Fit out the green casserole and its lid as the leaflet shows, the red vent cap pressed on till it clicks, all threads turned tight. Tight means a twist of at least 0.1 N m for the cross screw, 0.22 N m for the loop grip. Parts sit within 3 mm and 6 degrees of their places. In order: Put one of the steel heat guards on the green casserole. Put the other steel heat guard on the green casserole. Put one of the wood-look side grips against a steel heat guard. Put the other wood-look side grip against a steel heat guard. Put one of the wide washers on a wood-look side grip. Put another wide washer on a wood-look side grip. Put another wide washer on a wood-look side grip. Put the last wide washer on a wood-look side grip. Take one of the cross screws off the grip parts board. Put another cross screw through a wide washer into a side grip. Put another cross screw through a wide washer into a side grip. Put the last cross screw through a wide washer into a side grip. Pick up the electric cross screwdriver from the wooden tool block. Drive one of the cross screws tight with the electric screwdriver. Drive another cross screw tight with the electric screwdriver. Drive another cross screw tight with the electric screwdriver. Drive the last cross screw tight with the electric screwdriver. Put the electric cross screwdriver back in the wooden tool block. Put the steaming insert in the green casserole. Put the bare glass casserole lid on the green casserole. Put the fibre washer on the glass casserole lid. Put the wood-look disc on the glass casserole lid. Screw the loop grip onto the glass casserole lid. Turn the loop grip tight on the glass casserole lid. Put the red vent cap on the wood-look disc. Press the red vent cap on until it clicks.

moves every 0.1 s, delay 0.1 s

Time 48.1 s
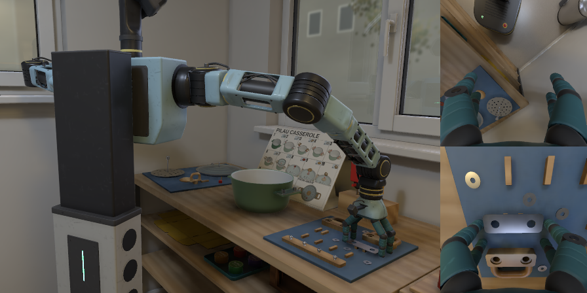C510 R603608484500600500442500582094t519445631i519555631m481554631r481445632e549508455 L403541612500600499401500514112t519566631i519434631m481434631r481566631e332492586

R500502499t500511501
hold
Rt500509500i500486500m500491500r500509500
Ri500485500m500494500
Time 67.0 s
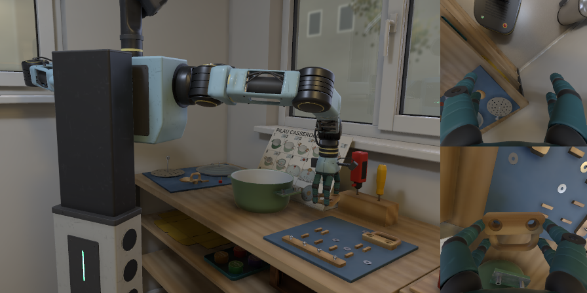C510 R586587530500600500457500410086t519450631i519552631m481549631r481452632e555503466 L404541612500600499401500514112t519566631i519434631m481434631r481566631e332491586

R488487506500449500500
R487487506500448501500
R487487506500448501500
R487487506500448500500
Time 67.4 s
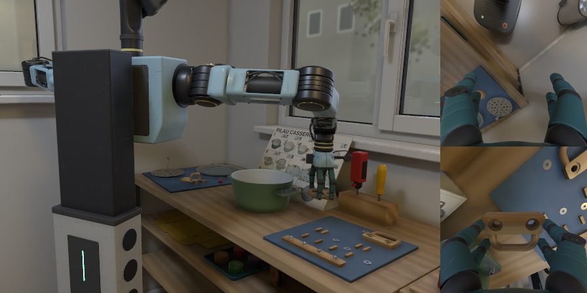C510 R582583532500600500513500401086t519450631i519552631m481549631r481452632e554502465 L404541612500600499401500514112t519566631i519434631m481434631r481566631e332491586

R487487506500448500500
R487487507500448500500
R487488507500448500500
R486490507500448500500
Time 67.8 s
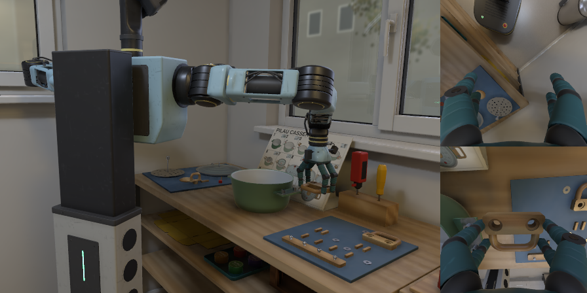C510 R578580534500600500565500424086t519450631i519552631m481549631r481452632e554502465 L404541612500600499401500514112t519566631i519434631m481434631r481566631e332491586

R485492507500449500500
R484494508500449501500
R484495508500449501500
R483497509500448500500
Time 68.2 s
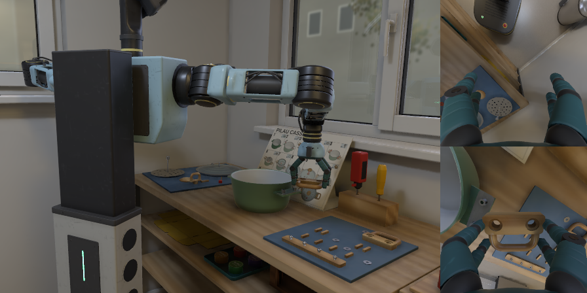C510 R574577537500600500596500472086t519450631i519552631m481549631r481452632e554502466 L404541612500600499401500514112t519566631i519434631m481434631r481566631e332491586

R483498509500448500500
R483499509500448500500
R484499508500451501500
R487500506500458501500
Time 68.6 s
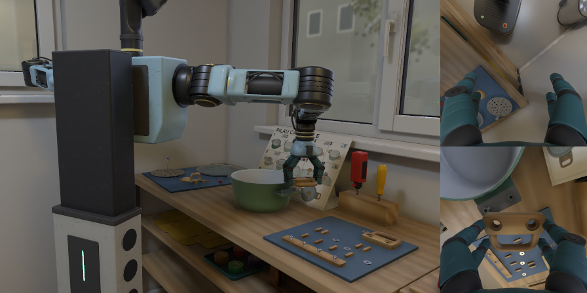C510 R569577540500600500596500529086t519450631i519552631m481549631r481452632e555502467 L404541612500600499401500514112t519566631i519434631m481434631r481566631e332491586

R490501504500467501500
R494501502500479500500
hold
hold
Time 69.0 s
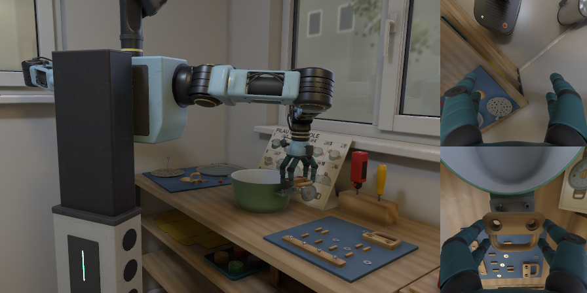C510 R566578541500600500583500556086t519450631i519552631m481549631r481452632e555503468 L404541612500600499401500514112t519566631i519434631m481434631r481566631e332491586

hold
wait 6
R497503502500499500500
R494507506
R492510509
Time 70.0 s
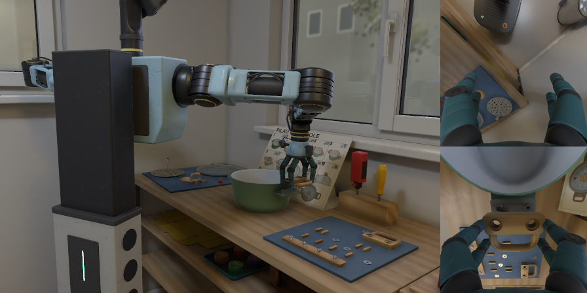C510 R566579542500600500582500557086t519450631i519552631m481549631r481452632e556503469 L404541612500600499401500514112t519566631i519434631m481434631r481566631e332491586

R492511509
R494510507
R496508504
R497505501
